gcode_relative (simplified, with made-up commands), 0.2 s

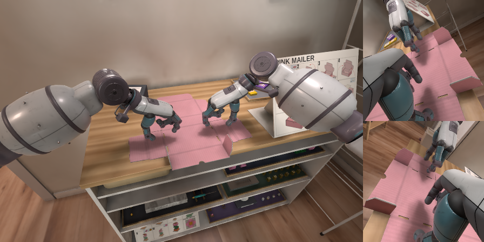R 742 -143 56, -2 6 -100, -7 100 6, 40, tips 20 17 147, 21 101 149, 9 54 92. L 684 66 57, 2 -6 -100, -43 90 -6, 40, tips 20 -17 147, 21 -101 149, 9 -54 93. Base. Head 0 41. Camera 229 0 513, 76 0 -65, 0 -100 0

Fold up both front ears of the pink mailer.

T1 G91 G1 X6.8 Y1.6 Z-12.3 A-0.7 B-0.4 C0.4 S41.8
T1 M100 (thumb) 0.9 -1.1 0.3
T2 G91 G1 X6.5 Y1.9 Z-12.3 A0.7 B0.2 C-0.6 S42.0
